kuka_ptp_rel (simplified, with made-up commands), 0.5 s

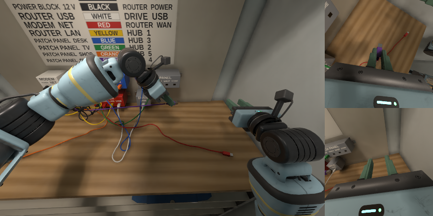R joints 41 10 -1 141 4 -79 9, 531 -268 213, 98 0 -20, 0 -100 -1, 34. L joints 108 21 -69 89 88 -72 -6, 561 -31 195, 17 -58 -80, -95 -31 2, 14. Torso joints 426. Base. Head 0 40. Camera 189 2 475, 76 0 -64, 0 -100 0

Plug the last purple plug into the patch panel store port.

L: PTP_REL {A1 -0.09, A2 -1.32, A3 -0.12, A4 -0.51, A5 -1.90, A6 1.58, A7 2.79}
L: GRIP(0.3)
